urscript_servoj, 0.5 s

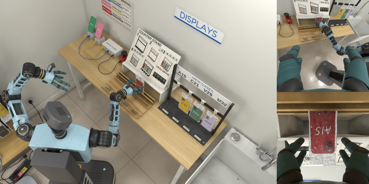R joints 16 2 1 111 -41 -64 -56, 599 -382 147, 74 -62 -26, 64 77 0, 92, tips 19 -54 131, 19 54 131, -19 54 131, -19 -55 131. L joints 95 41 -39 109 -69 90 -65, 383 54 426, 22 -71 -67, -85 -48 23, 112, tips 19 66 131, 19 -66 131, -19 -66 131, -19 66 131. Torso joints 662. Base. Camera -443 -476 1587, 56 4 -83, 9 -100 1
servoj([0.2803, 0.0293, 0.0135, 1.9369, -0.7239, -1.1155, -0.9688]) # right
rq_move(44) # right
set_thumb([0.019, -0.054, 0.131]) # right
set_index([0.019, 0.054, 0.131]) # right
set_middle([-0.019, 0.054, 0.131]) # right
set_ring([-0.019, -0.055, 0.131]) # right
servoj([1.6593, 0.7090, -0.6863, 1.9106, -1.1990, 1.5769, -1.1299]) # left
rq_move(0) # left
set_thumb([0.019, 0.066, 0.131]) # left
set_index([0.019, -0.066, 0.131]) # left
set_middle([-0.019, -0.066, 0.131]) # left
set_ring([-0.019, 0.066, 0.131]) # left
set_torso([0.662])
set_base([0.000, 0.000, 0.0000])

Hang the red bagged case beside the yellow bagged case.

servoj([0.3553, 0.0646, 0.0496, 1.8266, -0.6795, -1.0711, -0.9675]) # right
set_index([0.019, 0.055, 0.131]) # right
